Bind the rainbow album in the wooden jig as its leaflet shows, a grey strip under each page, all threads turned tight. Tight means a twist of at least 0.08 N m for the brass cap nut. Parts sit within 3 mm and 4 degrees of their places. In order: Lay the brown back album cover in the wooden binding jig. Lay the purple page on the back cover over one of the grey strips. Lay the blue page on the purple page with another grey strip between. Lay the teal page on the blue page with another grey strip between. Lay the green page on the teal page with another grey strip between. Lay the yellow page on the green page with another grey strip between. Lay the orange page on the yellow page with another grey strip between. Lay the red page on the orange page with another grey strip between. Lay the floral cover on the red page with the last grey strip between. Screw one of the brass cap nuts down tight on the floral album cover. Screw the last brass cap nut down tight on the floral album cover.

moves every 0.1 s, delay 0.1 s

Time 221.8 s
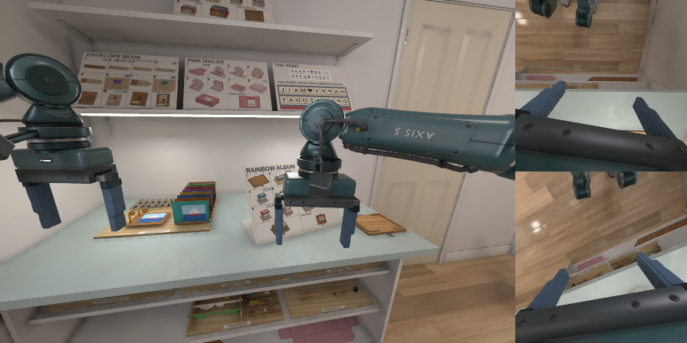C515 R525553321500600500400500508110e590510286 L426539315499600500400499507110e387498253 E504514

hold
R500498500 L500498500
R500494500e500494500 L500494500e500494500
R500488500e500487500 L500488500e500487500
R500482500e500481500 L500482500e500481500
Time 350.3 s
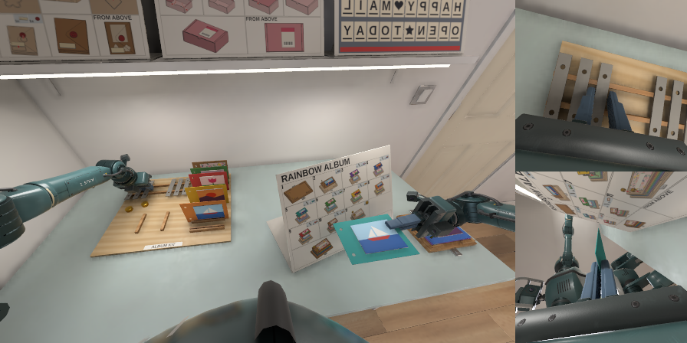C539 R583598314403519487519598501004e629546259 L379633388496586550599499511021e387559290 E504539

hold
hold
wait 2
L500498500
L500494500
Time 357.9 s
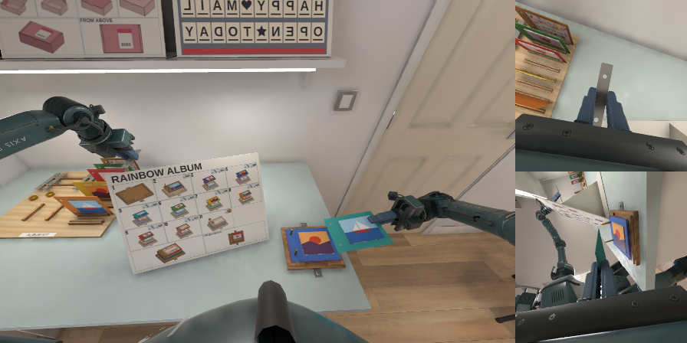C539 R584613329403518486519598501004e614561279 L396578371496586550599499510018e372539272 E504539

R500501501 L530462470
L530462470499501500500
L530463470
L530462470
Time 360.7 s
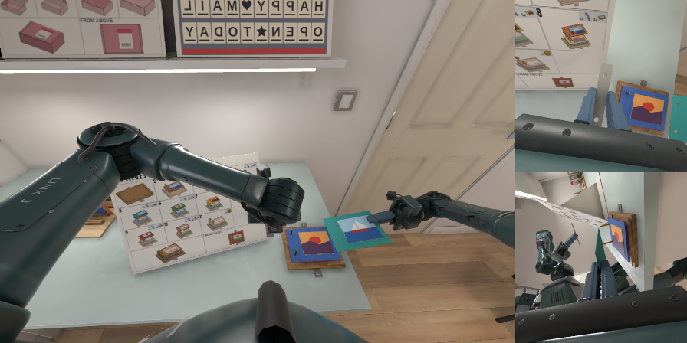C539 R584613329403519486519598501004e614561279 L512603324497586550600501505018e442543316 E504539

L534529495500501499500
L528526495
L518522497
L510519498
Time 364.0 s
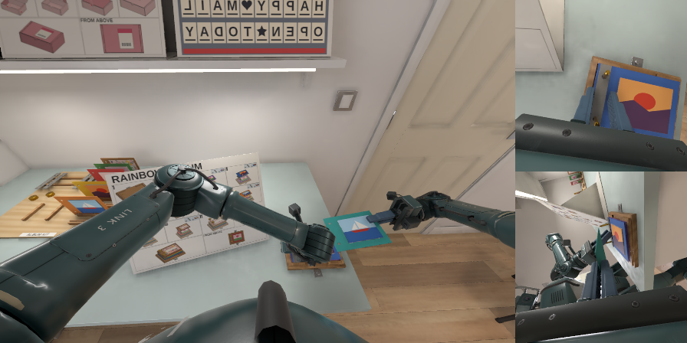C539 R584613329403519486519598501004e614561279 L529631324499587550600500504023e460561312 E504539

L500492500
R495500500 L499482498
R486501499 L499472495e500482504
R472503499 L497469486
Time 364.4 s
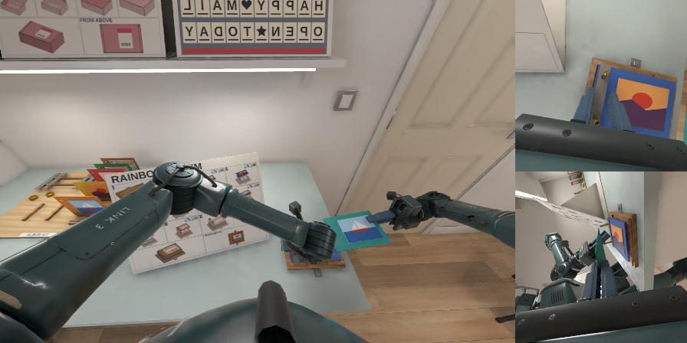C539 R583613329403518486519598500004e614561279 L529628324499587550600500504024e459559312 E504539

R458504499500501500500 L495472475
R455504499e504492498 L493478470501501501500
R463503499e501494501 L494484472
R476502500500501500500e500497501 L496490480
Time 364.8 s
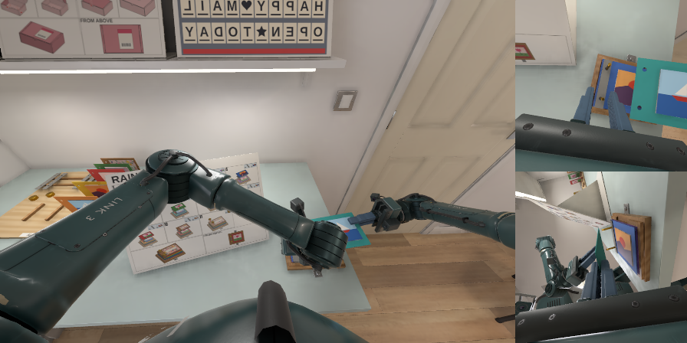C539 R566615329403518487519598500004e616558278 L527615313499586550600500503024e460552314 E504539

R488501500 L498495490
L500498496
hold
hold
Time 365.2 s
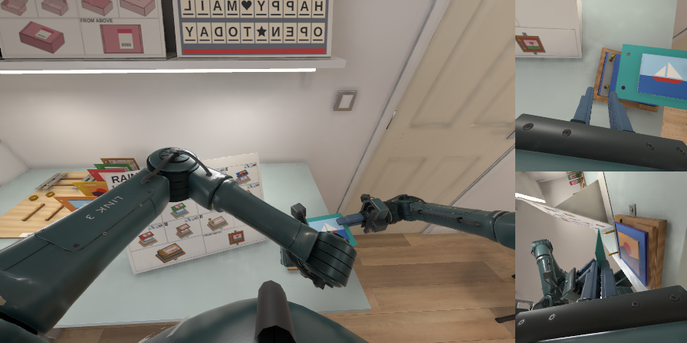C539 R561616329402518488519598500004e616557278 L526613309499586550600500503024e460552314 E504539

hold
R496501499
R492503499
R487504499
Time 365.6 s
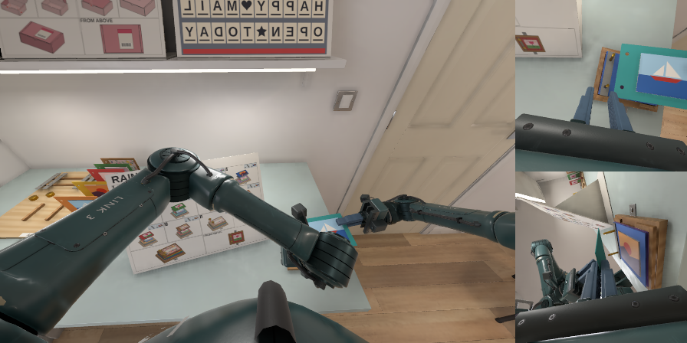C539 R560616328402518488518598500004e616557278 L526613309498586550600500503024e461552313 E504539

R485506499
R488507499
R493509500
R497512501
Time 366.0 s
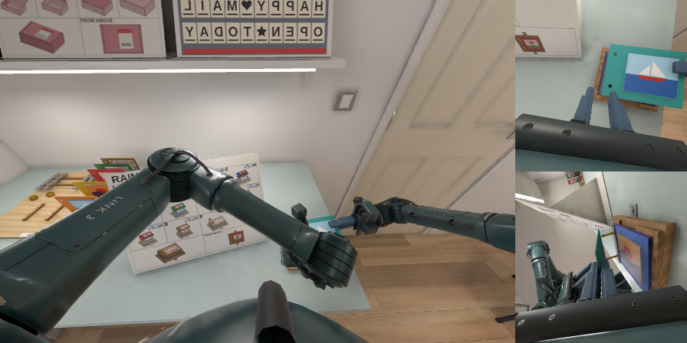C539 R555619328402518488518598500004e615560279 L526613309498586550600500503024e461552314 E504539

R499516500
R501515500
R500514500
R500509500
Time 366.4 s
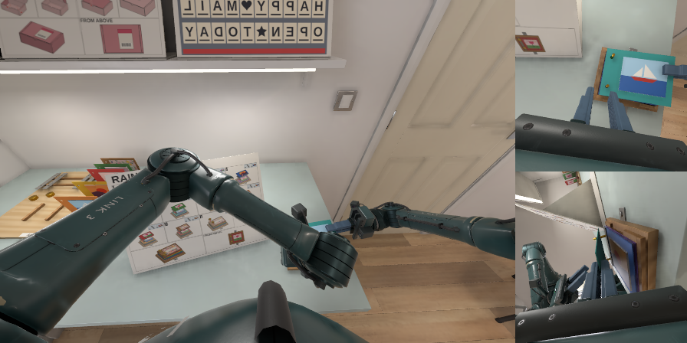C539 R555625328402518488518598500004e612564280 L526613309498586550600500503024e461552313 E504539

R500504500
hold
hold
R500500500500500500525
hold
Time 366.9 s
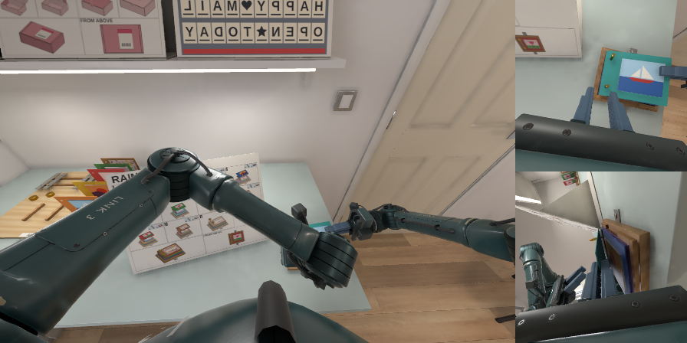C539 R555626328402518488519598500004e612565281 L526613309498586550600500503024e461552313 E504539

hold
hold
hold
hold
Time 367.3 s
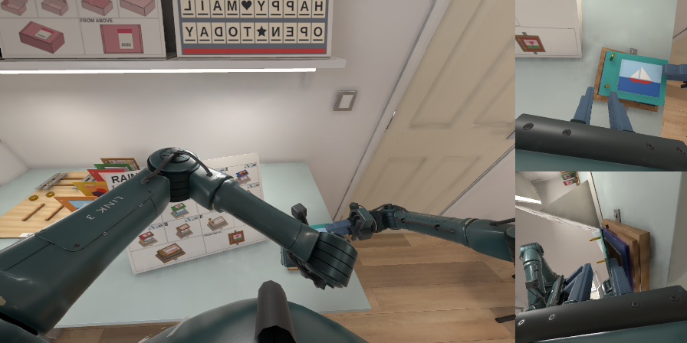C539 R555626328402518488519598500029e612564280 L526613309498586550600500503024e460552313 E504539

R503500501 L495499501499501500500
R507500501 L486496502499502501500
R513500502 L473491504498504501492
R519500502 L460486505497507502500
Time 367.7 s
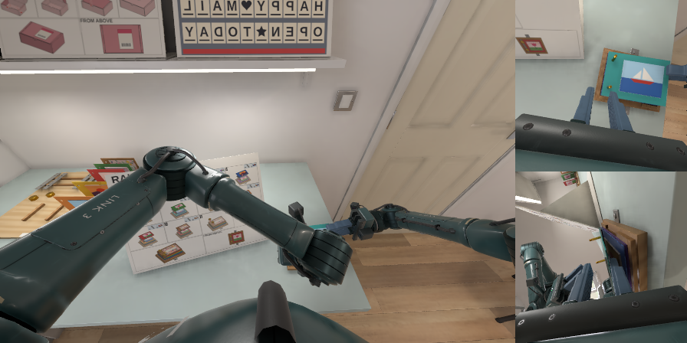C539 R556626328402518488519598500029e611565280 L524613309499587550600501502024e458551314 E504539

R522499503 L451483507496509502500
R522496503 L447483507496509503500
R517491502501500500500e502494501 L447483507496509503500
R509485500 L448483507496509503500
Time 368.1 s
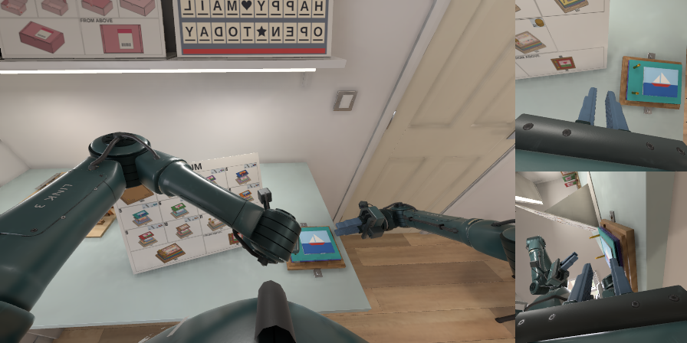C539 R565625330402518488519598500029e611566280 L504606312502589545599503490016e435545316 E504539

R498479500504500501500 L448483507496509503500
R486477498508499501500 L448483507496509503500e436481472
R474476497512498502491 L448483507496509503500e438481465
R465476496516498503500 L447482506496509503500
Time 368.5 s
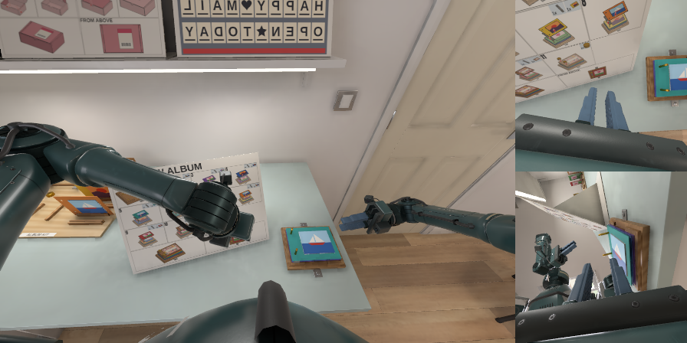C539 R565617329402518489518598506029e615559278 L482598315504591540597507476016e407537308 E504539

R459476496519498503500 L447483506496509503500
R457477496519497503500 L448483506496509503500
R458476496519497503500 L448483507496509503500
R458477495519498503500e502492500 L448483507496509502500
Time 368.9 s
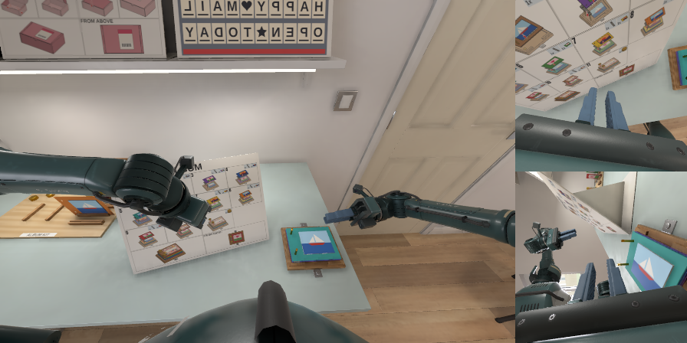C539 R546607328402517489512593535020e619554275 L457590318505594534592509461016e378534281 E504539

R458476495519498503500 L448482505496509502500
R457476495519498503500 L448482503496509503500
R458476496519498503500 L449482500497509503500
R458477495519498503500 L449482496497509503500
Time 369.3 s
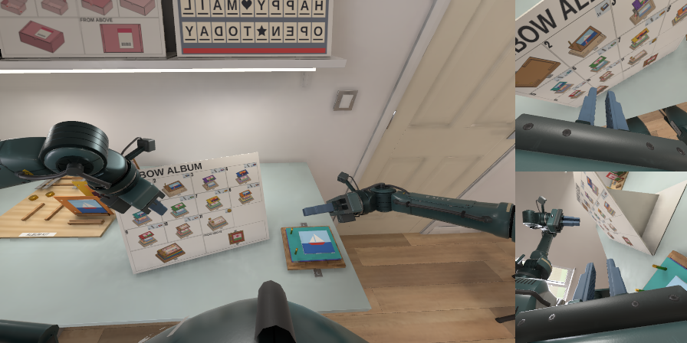C539 R527596326402516491507579560020e619552277 L434582320506596529586510449016e368537260 E504539

R457477495520497503500 L450483494497509503500
R457477495519497503500 L451486495496508503500
R458476496519498503500e488497515 L451493499496509503500
R458476495519498503500 L452502504496510503500
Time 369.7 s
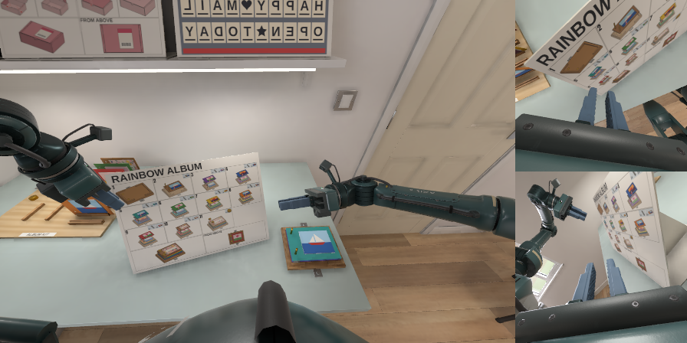C539 R509586324401514491501559581020e614552282 L412575318505597524578511439016e365540246 E504539

R457476495519498503500 L453511509496510503500
R457477495519498503500 L455519514496511503500
R458477496519498503500 L456524518496511503500
R458476495519497503500 L457527520496511503500
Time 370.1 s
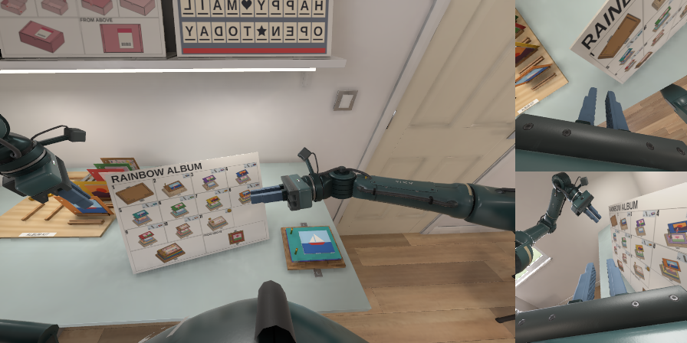C539 R491576322401513492497534594020e606552290 L392581323504598517567510427016e365541244 E504539

R459477495519498503500 L462526524496511503500
R461478496518498503500 L469524530497510504500
R468482497514498502500e485499511 L480522537498509503500e507492537
R479488498509499502500e484495510 L490519543498508503500e512490545
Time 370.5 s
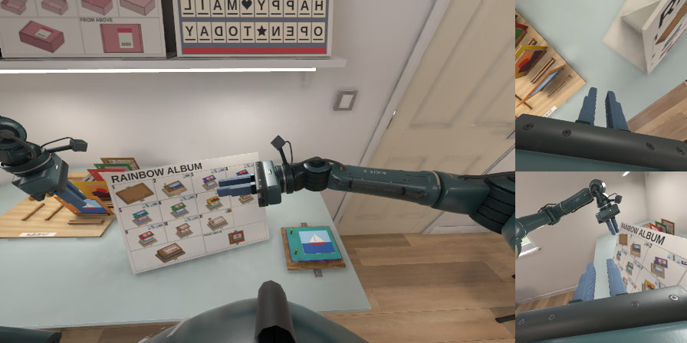C539 R474566320401511491492507599020e596552297 L377592334502599510555508417016e367539255 E504539

R488494499505500501500 L499516549498507503500
R496498500502500500500 L506514552498507503500
R499499500 L514512552498506502500
L521509549499504502500
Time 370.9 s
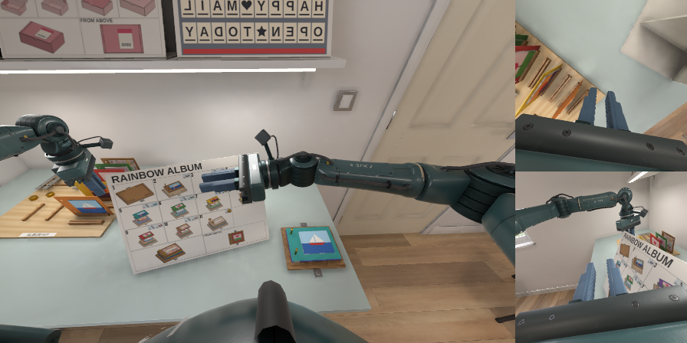C539 R469564320401511491491500600020e594550299 L377599354500600506546506411016e376537278 E504539

L529505545500503501500
L537503540500503501500
L542501535
L543499531500501501500
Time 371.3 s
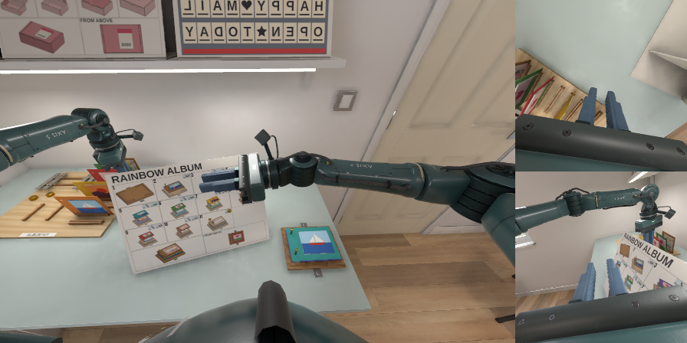C539 R469564320401511491491500600020e594550299 L387601370499600505542505409016e386538292 E504539

L535498524
L525499517
L514499510
hold
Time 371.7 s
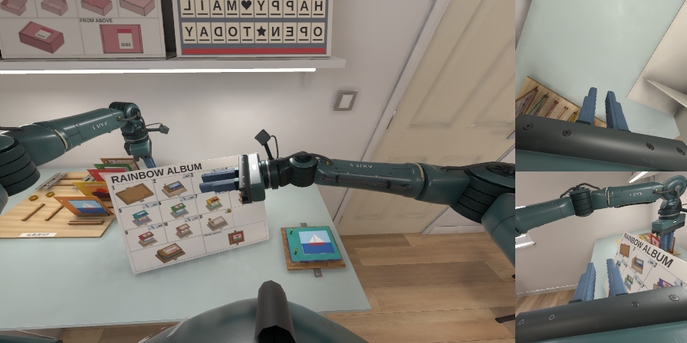C539 R469564320401511491491501600020e593550299 L403600381498600504541505409016e400539304 E504539

hold
hold
L500500500500501500500
hold
